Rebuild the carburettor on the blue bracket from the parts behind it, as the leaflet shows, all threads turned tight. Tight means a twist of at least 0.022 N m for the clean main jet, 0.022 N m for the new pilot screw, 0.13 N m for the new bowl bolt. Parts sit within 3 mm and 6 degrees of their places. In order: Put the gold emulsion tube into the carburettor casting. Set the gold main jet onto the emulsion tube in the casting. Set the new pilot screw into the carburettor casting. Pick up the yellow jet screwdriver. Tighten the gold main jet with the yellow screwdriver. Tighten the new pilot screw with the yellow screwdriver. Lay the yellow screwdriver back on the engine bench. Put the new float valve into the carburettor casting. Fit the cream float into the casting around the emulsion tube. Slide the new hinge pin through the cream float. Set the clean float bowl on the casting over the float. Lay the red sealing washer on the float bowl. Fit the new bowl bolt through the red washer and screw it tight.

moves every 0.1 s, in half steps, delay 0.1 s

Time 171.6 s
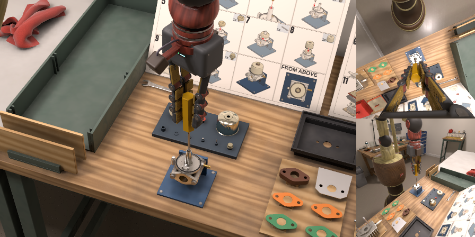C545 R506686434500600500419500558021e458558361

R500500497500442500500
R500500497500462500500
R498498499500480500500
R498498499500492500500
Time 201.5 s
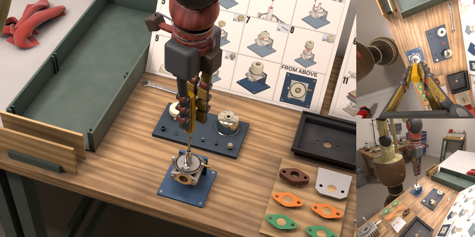C545 R506687435500600500562500579021e459559362

hold
R498498499500516500500
R498498499500532500500
R498498499502540501500
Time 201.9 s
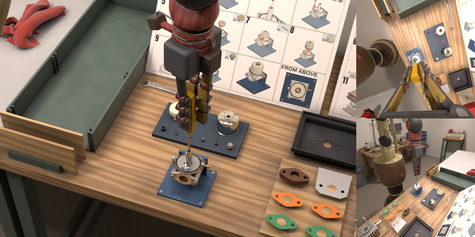C545 R506687435500600500568500573021e459559362

R498498496502540501500
R497498497502540501500
R497498497500538500500
R498498499500538500500
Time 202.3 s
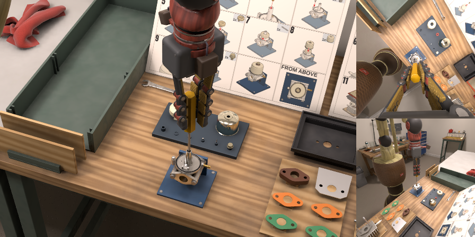C545 R506687434500600500586500551021e459559361

R498498499500540500500
R498498499500540500500
R498498499502538501500
R498498499502538501500
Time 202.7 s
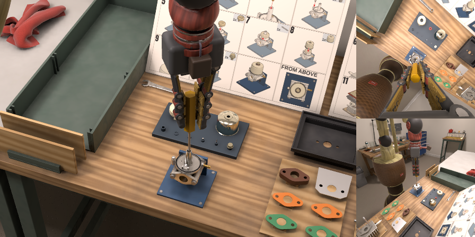C545 R506687435500600499597500526021e459559362

R498498499502540501500
R497498497500540500500
R497498497500540500500
R497498497500538500500
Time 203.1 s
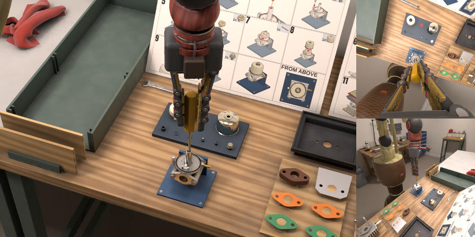C545 R506687434500600500600500498021e459559362

R498498499502536501500
R498498499502524501500
hold
hold
